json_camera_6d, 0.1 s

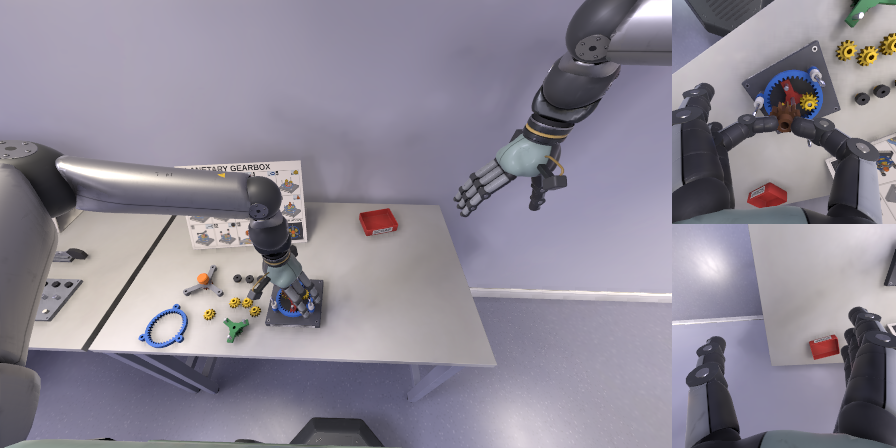R 337 -43 517, 0 69 73, -100 -2 2, 126, tips 0 -75 145, 23 74 147, 0 74 147, -23 74 147. L -125 174 653, 2 69 72, -83 -39 40, 11, tips 0 16 128, 23 -78 145, 0 -13 130, -23 -78 145. Base. Camera 744, 0 -68 -73
{"right": {"position": [0.337, -0.043, 0.517], "rotation": [-0.025, 0.728, -0.685, -1.000, -0.017, 0.017], "gripper": 0.126, "thumb": [0.000, -0.075, 0.145], "index": [0.023, 0.074, 0.147], "middle": [0.000, 0.074, 0.147], "ring": [-0.023, 0.074, 0.147]}, "left": {"position": [-0.125, 0.174, 0.653], "rotation": [-0.561, 0.603, -0.567, -0.827, -0.392, 0.402], "gripper": 0.011, "thumb": [0.000, 0.016, 0.128], "index": [0.023, -0.078, 0.145], "middle": [0.000, -0.013, 0.130], "ring": [-0.023, -0.078, 0.145]}, "base": [0.000, 0.000, 0.000]}

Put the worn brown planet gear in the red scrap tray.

{"right": {"position": [0.337, -0.043, 0.517], "rotation": [-0.025, 0.728, -0.685, -1.000, -0.017, 0.018], "gripper": 0.126, "thumb": [0.000, -0.075, 0.145], "index": [0.023, 0.074, 0.147], "middle": [0.000, 0.074, 0.147], "ring": [-0.023, 0.074, 0.147]}, "left": {"position": [-0.125, 0.174, 0.653], "rotation": [-0.561, 0.603, -0.567, -0.828, -0.392, 0.402], "gripper": 0.000, "thumb": [0.000, 0.011, 0.126], "index": [0.023, -0.078, 0.145], "middle": [0.000, -0.005, 0.126], "ring": [-0.023, -0.078, 0.145]}, "base": [0.001, -0.001, -0.004]}
